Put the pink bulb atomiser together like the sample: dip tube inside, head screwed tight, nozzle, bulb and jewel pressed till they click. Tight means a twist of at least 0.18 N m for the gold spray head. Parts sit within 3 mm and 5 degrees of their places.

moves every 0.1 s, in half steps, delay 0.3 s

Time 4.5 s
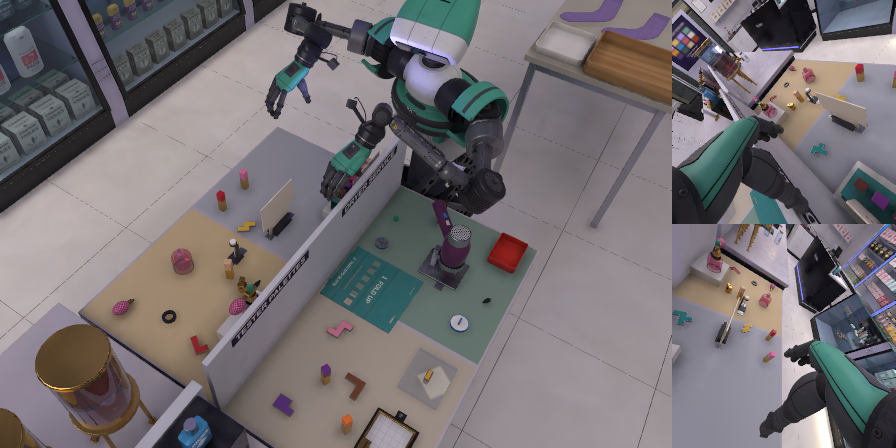C552 R472785587500600500419500441096t515488623i521606624m504606625r487607622l472604602e475771679 L509790517500600500581500559096t515512623i521394624m504394625r487393622l472396602e599781503

hold
R502500500
R504502498498500496500
R510504497495500490500
R516508495493502484500
R525510492491502477500
R531510488488504471500e501504510
R537510486484506465500e503504516
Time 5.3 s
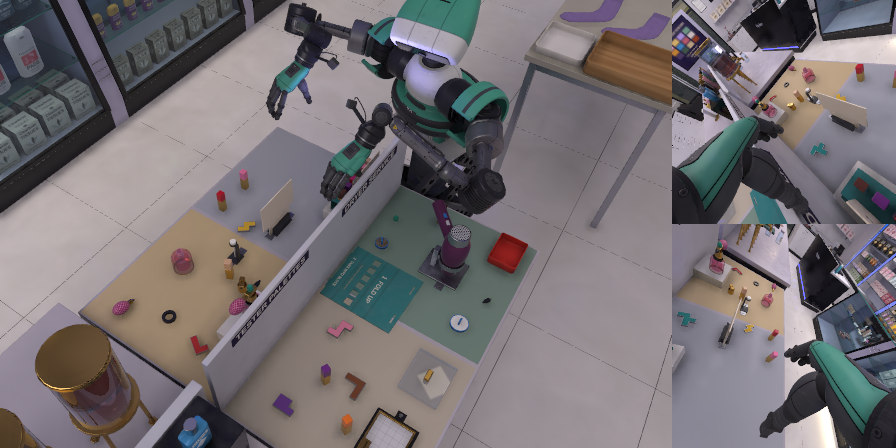C552 R475786586507600497419504441096t515488623i521606624m504606625r487607622l472604602e475772680 L509790517500600500581500559096t515512623i521394624m504394625r487393622l472396602e599781503

R545508487483506457500e503510516
R553502485481508449500e501518514
R557494486482512443500e503514518
R559486486482516435500
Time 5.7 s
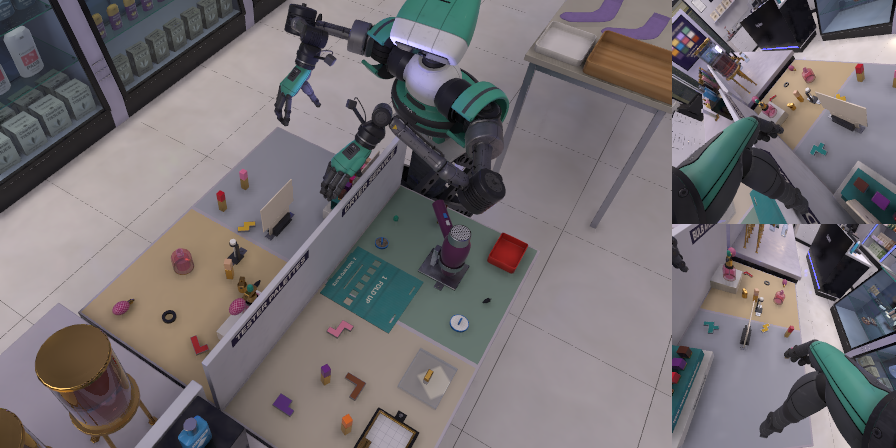C552 R484788583532594486420519443096t515488623i521606624m504606625r487607622l472604602e475773682 L509790517500600500581500559096t515512623i521394624m504394625r487393622l472396602e599781503

R559474486483518427500
R557462488483522421500e505522520
R551446489486526413500e508516529
R541434491490526405500e508516527
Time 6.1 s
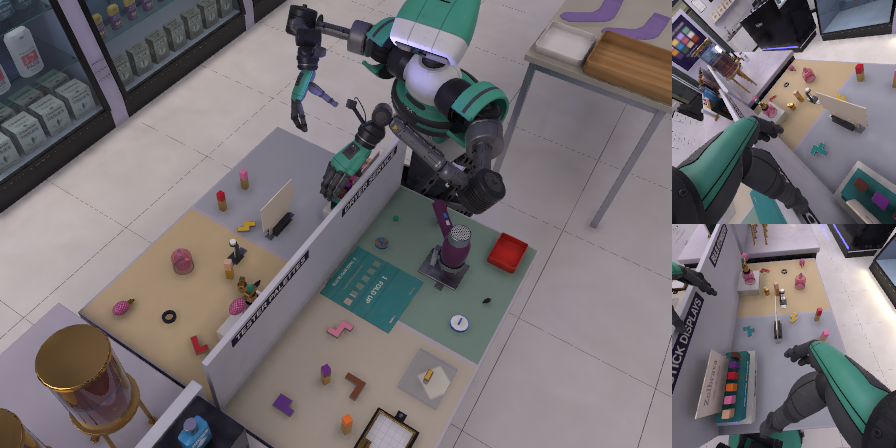C552 R498784579569565469430548447096t515488623i521606624m504606625r487607622l472604602e476777686 L509790517500600500581500559096t515512623i521394624m504394625r487393622l472396602e599781503

R525422492493528399500e510516529
R506416494497530394500e510518527
R484410497501530388500e512518529
R462412500504528382500e514516531
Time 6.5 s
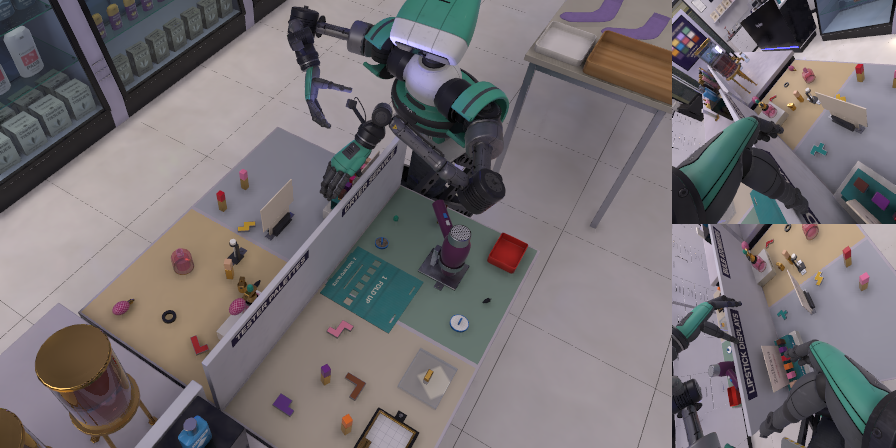C552 R508768576586505449467581452096t515488623i521606624m504606625r487607622l472604602e478781691 L509790517500600500581500559096t515512623i521394624m504394625r487393622l472396602e599781503

R440418504508526376500
R419430507510524372500
R399442509510522370500
R383460510510522370500
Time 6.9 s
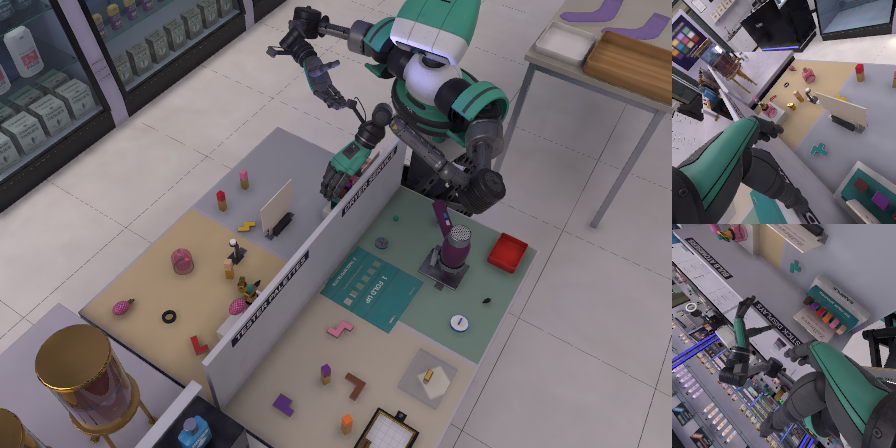C552 R499747575548445432534583456096t515488623i521606624m504606625r487607622l472604602e481784697 L509790517500600500581500559096t515512623i521394624m504394625r487393622l472396602e599781503

R373480510508522370500
R365502509506522370500
R361530511506524372500
R363558513508528376500
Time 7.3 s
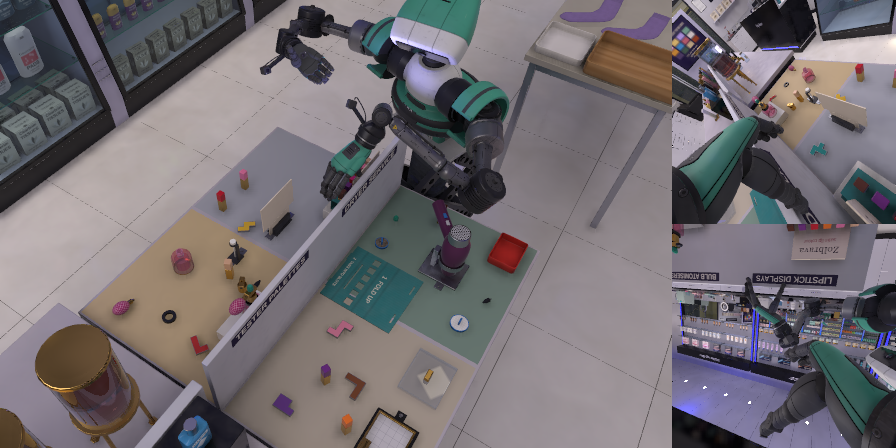C552 R476738577483437425581535452096t515488623i521606624m504606625r487607622l472604602e484786703 L509790517500600500581500559096t515512623i521394624m504394625r487393622l472396602e599781503

R373582518510532380500
R388600525513534389500e502512502
R408610534516534401500e500518498
R429614538520530411500e500518498
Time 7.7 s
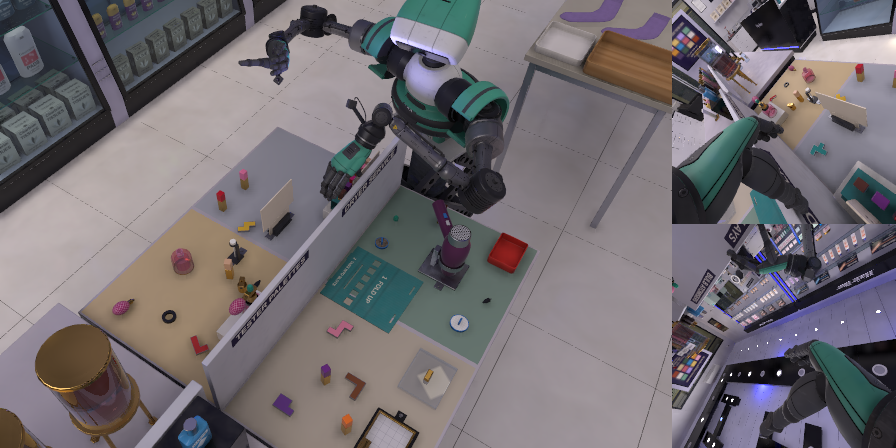C552 R444748579429487431568461437096t515488623i521606624m504606625r487607622l472604602e485787705 L509790517500600500581500559096t515512623i521394624m504394625r487393622l472396602e599781503

R449610543521528419500e498514494
R471608544523524425500e498514494
R489600545524520431500e498516494
R501590546524516439500e498512494
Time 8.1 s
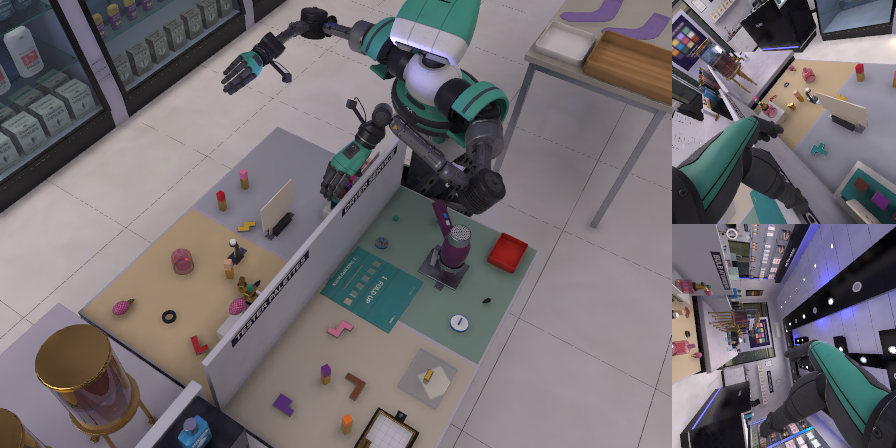C552 R424778589431556454506441419096t515488623i521606624m504606625r487607622l472604602e485791704 L509790517500600500581500559096t515512623i521394624m504394625r487393622l472396602e599781503

R509578547523514447500e498512494
R511566547525510454500e498512494
R513556545523506459500e498512494
R513544543520504467500e498512494
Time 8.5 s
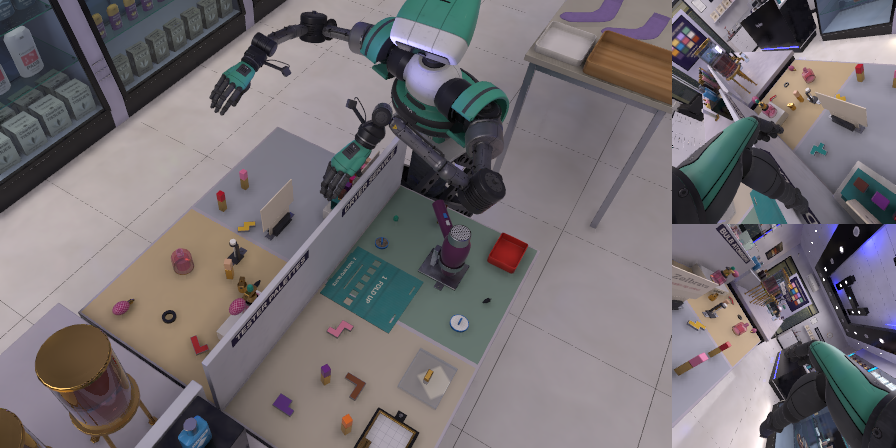C552 R424800599461589474471462412096t515488623i521606624m504606625r487607622l472604602e485794704 L509790517500600500581500559096t515512623i521394624m504394625r487393622l472396602e599781503

R514538539520504473500e499514492
R512530535518502477500e499512492
R510524531513500479500e498510494
R510520525511500483500e498508496
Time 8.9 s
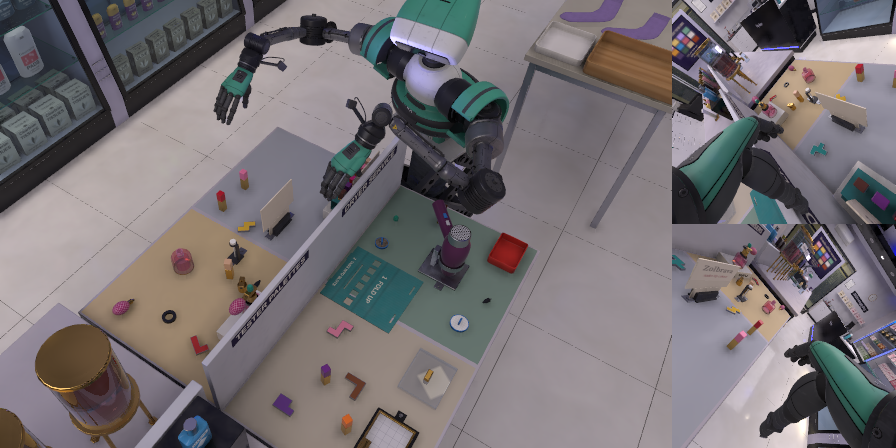C552 R427810608483598489461483409096t515488623i521606624m504606625r487607622l472604602e485796703 L509790517500600500581500559096t515512623i521394624m504394625r487393622l472396602e599781503

R507512518509500489500e500506498
R505506512505500492500e500504498
R504504506502500496500
hold
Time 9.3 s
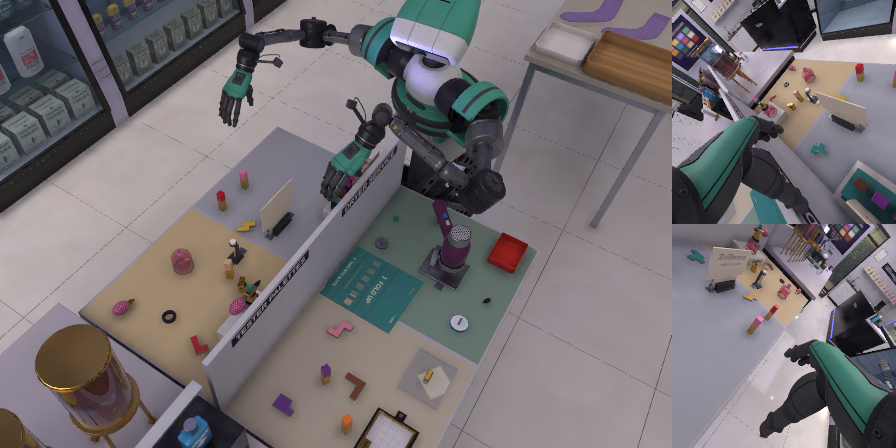C552 R430815615498600499460498409096t515488623i521606624m504606625r487607622l472604602e485798702 L509790517500600500581500559096t515512623i521394624m504394625r487393622l472396602e599781503

hold
hold
Rm500497500
Ri498500500m500480498r500487501l500497502
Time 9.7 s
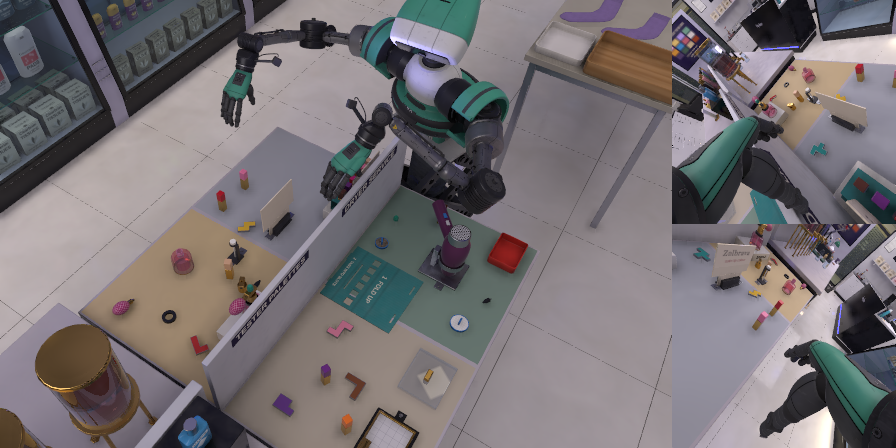C552 R431816616500600500460500408096t515488623i521606624m504606625r487607622l472604602e485798702 L509790517500600500581500559096t515512623i521394624m504394625r487393622l472396602e599781503

Ri496500500m500453483r500460494l502476507
Ri495500500m502445459r502439468l506444494
Rm503462454r503450451l507440465
Ri498500500m502485468r502476457l504463454
Rr501495479l501491465
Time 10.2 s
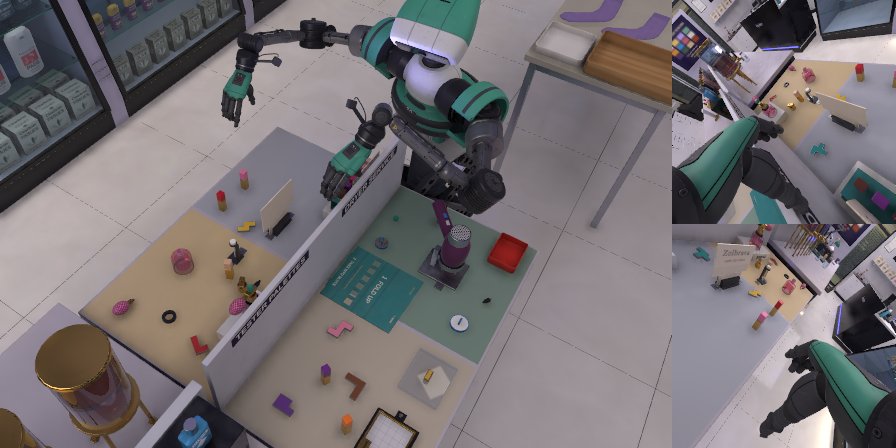C552 R431816616500600500460500408075t515488623i517605624m505550596r488551603l476560605e485798702 L509790517500600500581500559096t515512623i521394624m504394625r487393622l472396602e599781503

hold
Rt500501500i500499500m500500499r500501494l501501495
Rt500506501i500493501r500501495 L502486500
Rt500511501i500489501 L502470500
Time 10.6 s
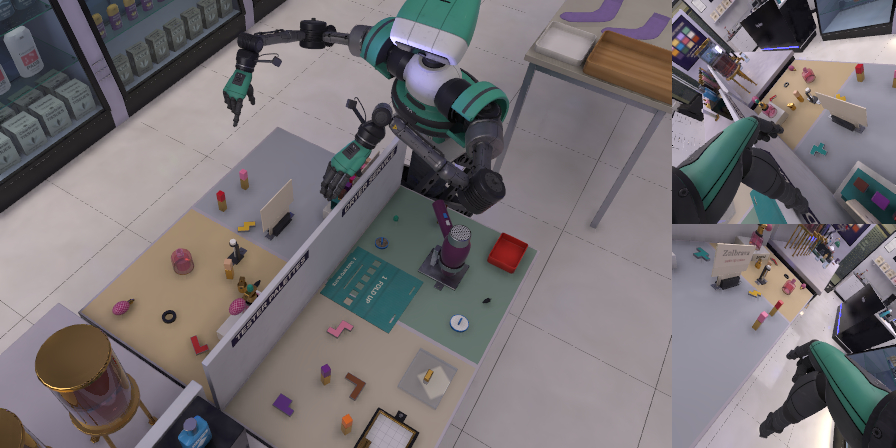C552 R431816616500600500460500408072t515488623i515605624m506543575r490539571l478538561e485798702 L509790517500600500581500559096t515512623i521394624m504394625r487393622l472396602e599781503

Rt500515501i500486501 L500462502
Rt500513500i500486500 L500464502
Rt500512500i500487500 L500476500
Rt500513500i500487500
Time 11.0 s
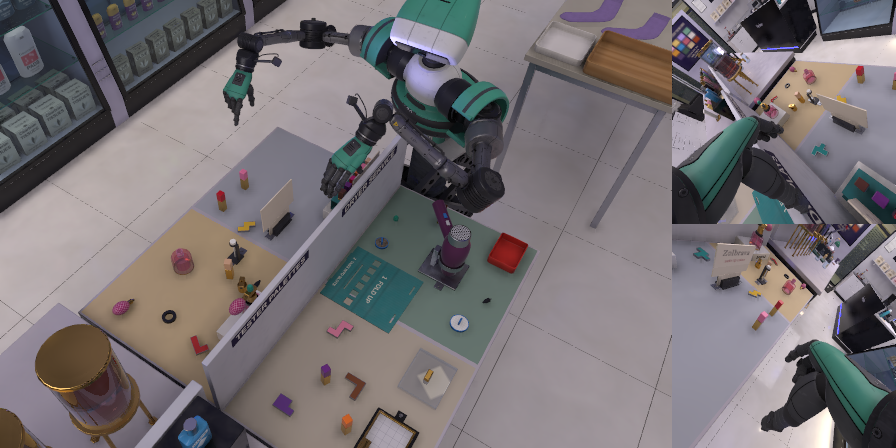C552 R431816616500600500460500409051t515501624i516591625m506544575r490540566l479539560e485798702 L509784517500600500581500559096t515512623i521394624m504394625r487393622l472396602e598779503

Rt500514500i500487500
Rt500511500i500488500
Rt500509500i500495500
Rt500507500i500496500
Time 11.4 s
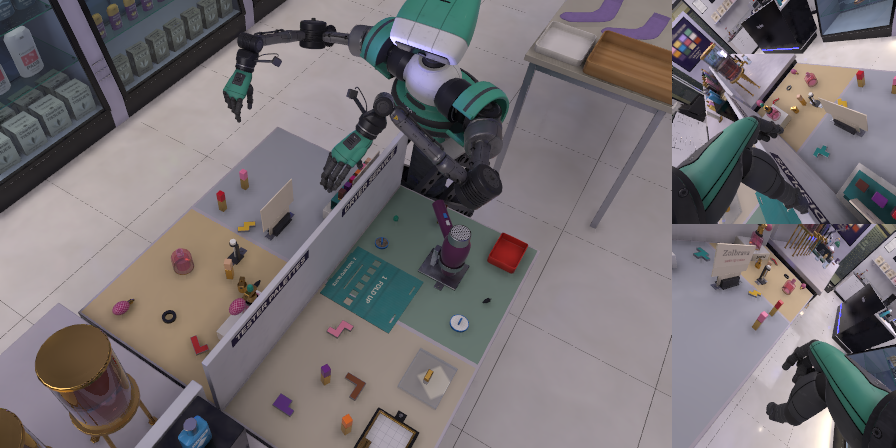C552 R431816616500600500460500408027t515517624i516574625m506544575r490540566l479539560e485798702 L509782517500600500581500559096t515512623i521394624m504394625r487393622l472396602e597778504

Rt500500499i500497500m500500499 Li498500500m500512501r500507501l500501501
Rt500501499i500494499m500500497r500500497l500501498 Li496500500m500543488r500533498l502518507
Rt500501499i500494499m500500497l500500497 Li495500500m501558464r501561474l505549500
Rt500502500m500500497r500500497 Lm502543455r502554453l507562474
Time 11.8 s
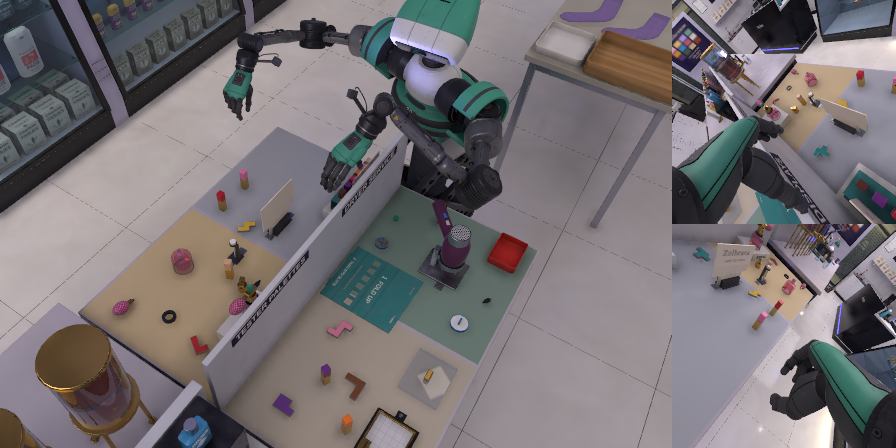C552 R431816616500600500460500408017t515524624i516569625m506543574r490540566l479539560e485798702 L509782517500600500581500559096t515512623i521394624m504397626r488395622l472396602e597778504

Rm500500497r500500497l500500498 Li498500500m502519466r499529452l504542454
Rt500501500r500501498l500501498 Lm501504486r500507473l502515462
Rt500502500r500501498 Lm500502493r501501489
Rm500500499 Lm500500495
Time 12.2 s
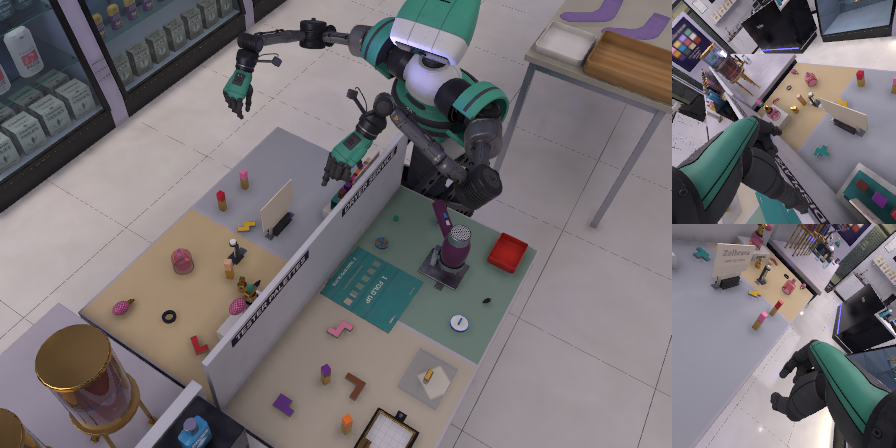C552 R431816616500600500460500408014t515525624i516564624m506543570r490540563l479539556e485798702 L509782517500600500581500559072t515512623i516396624m506455582r489459578l478461580e597778504

R504502500502498502500t500505499i500496499 L506500496500504500500t500495501i500505501r501500497l500500496
R512508501503496508500t499499501i499504501m500500505r500499505l500499505 L517500491500512500500t500490502i500510502m500500499
R524516500505496514500t499499501m500500503r500500502l500500502 L531502482500522500500t500488501i500512501
R536524498507494520500t500498501r500500502l500500502 L546504473500530500500t500489499i500513495
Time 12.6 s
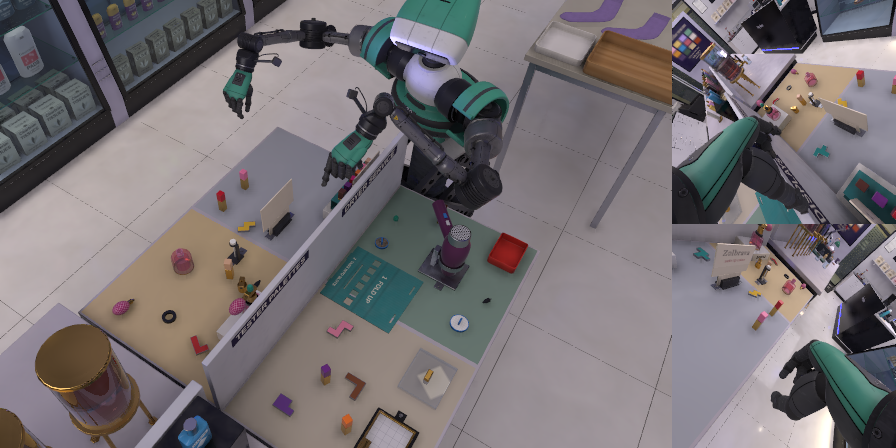C552 R431816616499600500460500408011t515527623i516562624m506543568r490541561l478540555e485798702 L509782517500600500582500558070t515511623i515396624m506456574r490460567l479461562e597778503

R544530499509490523500m500500502r500500502l501500501 L554508469500536500500t500490494i500511491
R548534499510490525500l500500501 L558508466500538500500t499489488i500511484
R550538501510490525500l500500501 L560508464500536500500t501489484i501511487
R550538501508490525500 L560506464500536500500t501490488i501510492
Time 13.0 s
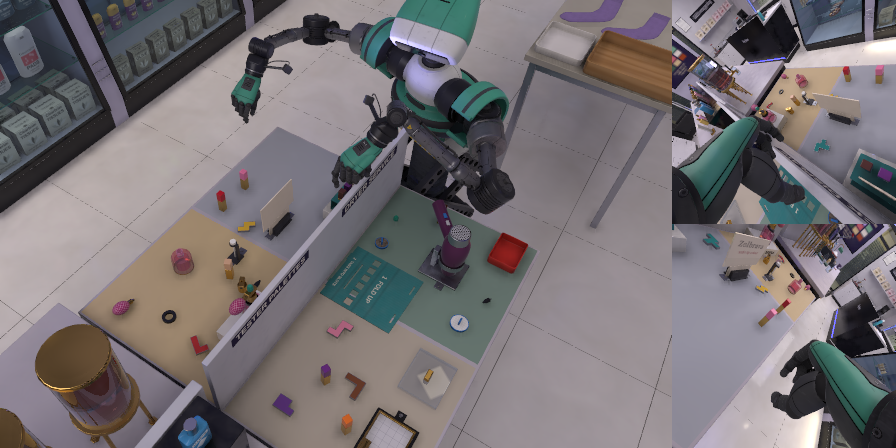C552 R437821616485599505465500406014t515526624i515567625m507543572r490540564l478540558e489796708 L518783512500600500592500539045t515496623i516414621m506456575r490460566l478461560e609781502

R548536501506490524500 L558506466502536500500t501488493i501510498
R542532501507490522500 L554506467502536500500t501490497i501505499
R534526500505492518500 L544506475500532500500t501490499i501505500
R524518500503496514500 L529504482500522500500t500499500i500502499
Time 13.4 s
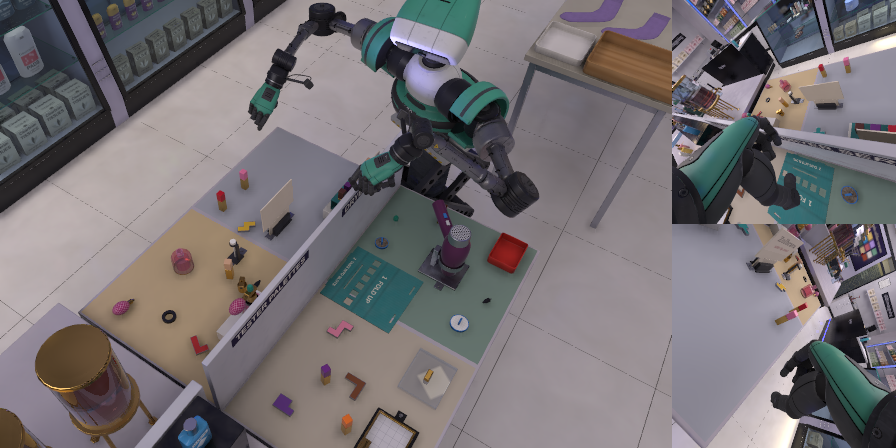C552 R448830616463593510473500404014t515526624i515567625m507543574r490540566l478540559e494789716 L532785503500600500600500509022t516479607i517429608m506456575r490460566l478461560e625783503

R514510499503498510500 L515502489500514500500t500495498i502511496m500500498r500499498l501499498
R504504500502498504500 L506500496t500503500i500503500m501500500r500499500l501500500
R500500500 Lt501498500m500500501
Lt500494498i500504499m500500499r500500499l500500499
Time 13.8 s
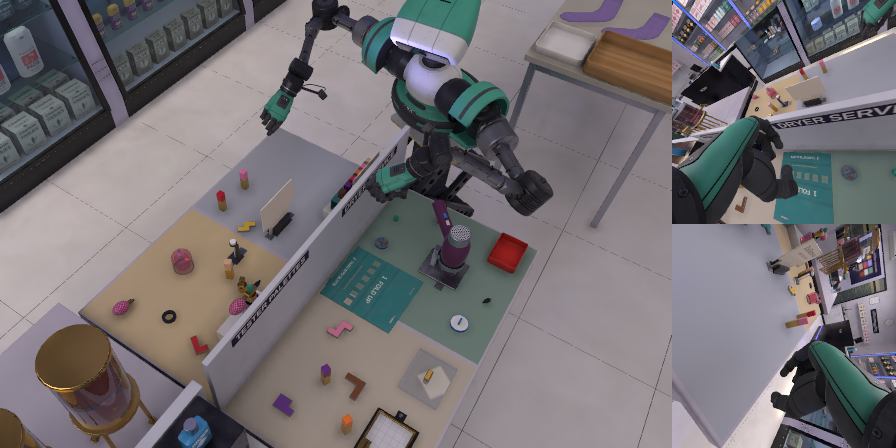C552 R453833616454588511476500403014t515526624i515567625m507543574r490540566l478540559e495787717 L538786500499600500600501494014t517474606i518434606m506456574r490460566l478461560e632783505

L500500500t500500501i500499500m499500500r500501500l500499500
Lt500500501i500498501 B499501500
Lt500502501m500500501r500500501l500500501 B497503499
B493507498
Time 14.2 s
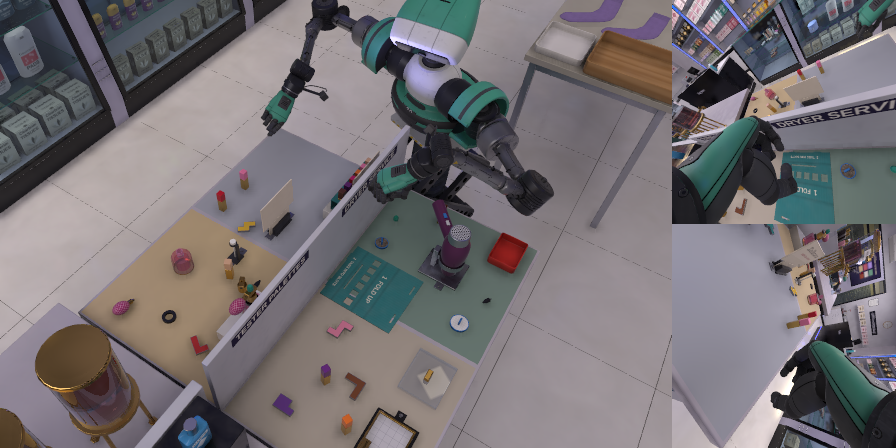C552 R453834616454588511476500403014t515526624i515567625m507543574r490540566l478540559e496787717 L538786499499600500600501494008t517470605i518438606m506457573r490460565l479461559e632783505

B489511497
B485515496
B482519494
B479523493
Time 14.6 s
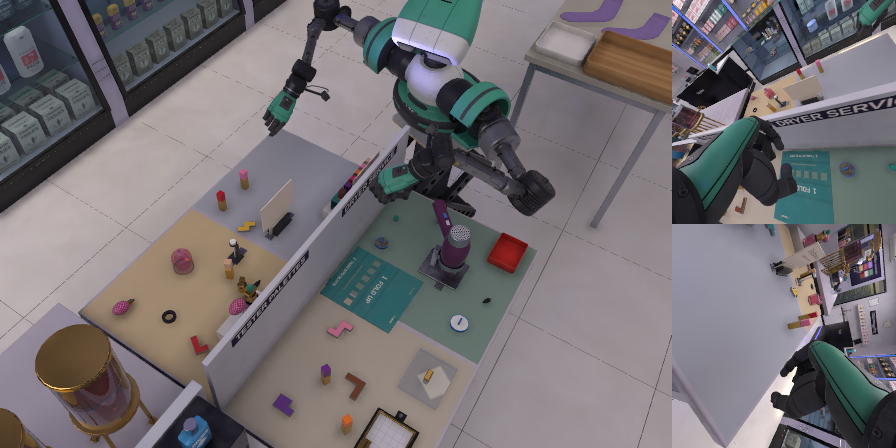C552 R456834616455588511476500403014t515526624i515567625m507543574r490540566l478540559e500787717 L541786499500600500600500493011t517472606i518434608m506457574r490460566l479461560e635783504

B476526493
B473529492
B470531491
B467534491
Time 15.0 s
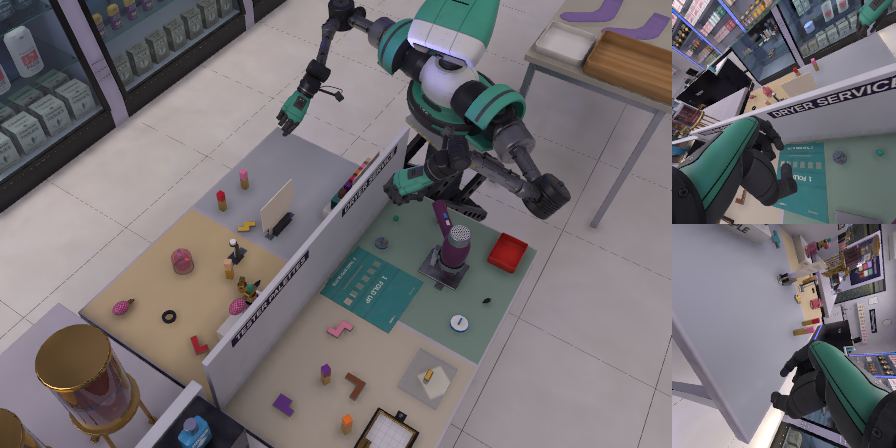C552 R471834616455588512473500404014t515526624i515567625m507543574r490540566l478540559e515787717 L553786497500600500600500491011t517472606i518434608m506457574r490460566l479461560e646783501

B466536490
B465538489
B463539489
B462539489
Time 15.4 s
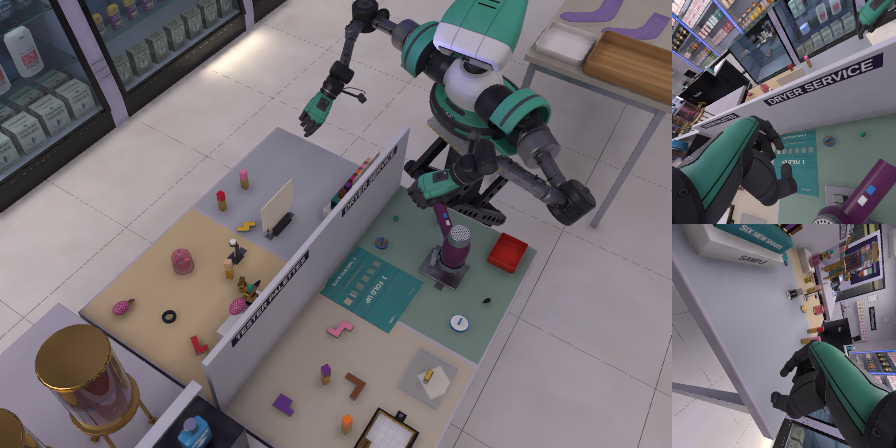C552 R489834616455588514471500404014t515526624i515567625m507543574r490540566l478540559e537787715 L568786495500600500599501488011t517472606i518434608m506457574r490460566l479461560e662783495

B462540489
B462541489
B462540489
B462539489
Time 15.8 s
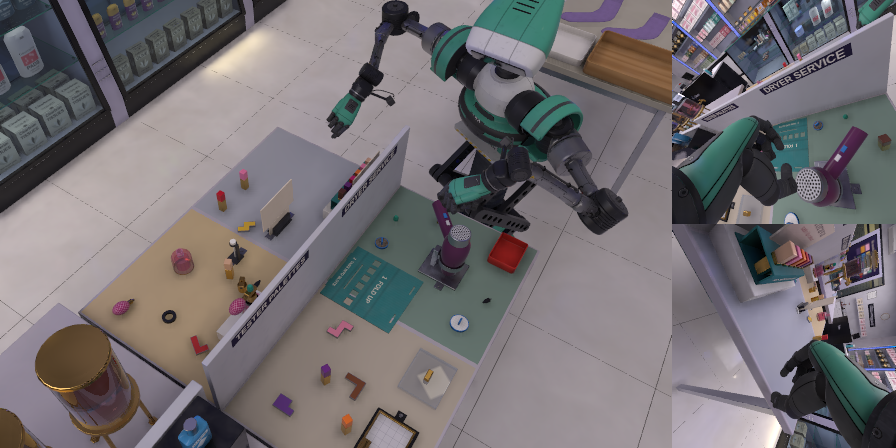C552 R512834615455588515468500405014t515526624i515567625m507543574r490540566l478540559e564787712 L587786491499600500599501485011t517472606i518434608m506457574r490460566l479461560e681783489

B463538489
B465537489
B467535490
B469533491
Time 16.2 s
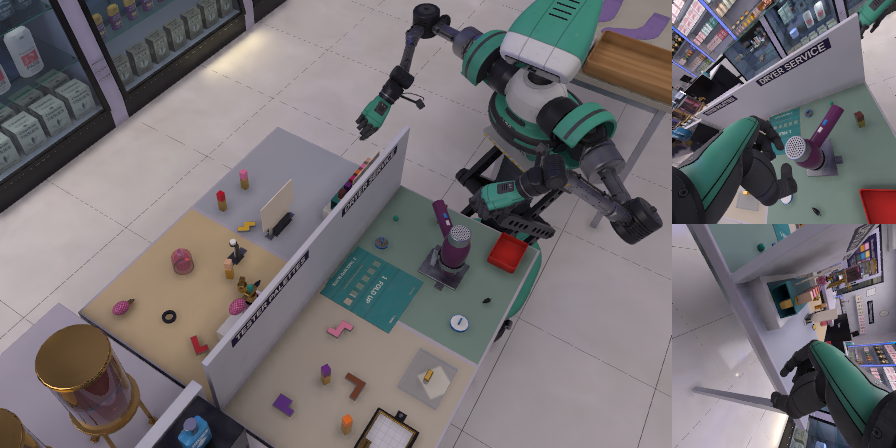C552 R536833613456588517465500406014t515526624i515567625m507543574r490540566l478540559e590787709 L606786487499600500598501482011t517472606i518434608m506457574r490460566l479461560e700783481

B471530492
B474527492
B477524493
B481520494
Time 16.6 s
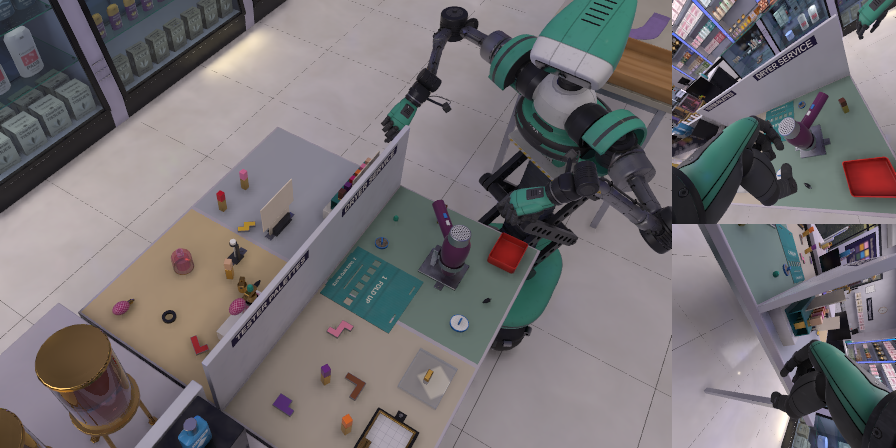C552 R557833611456588518462500408014t515526624i515567625m507543574r490540566l478540559e612787705 L624786482499600500598501479011t517472606i518434608m506457574r490460566l479461560e715783474

B484517496
B487513497
B491509497
B495505498
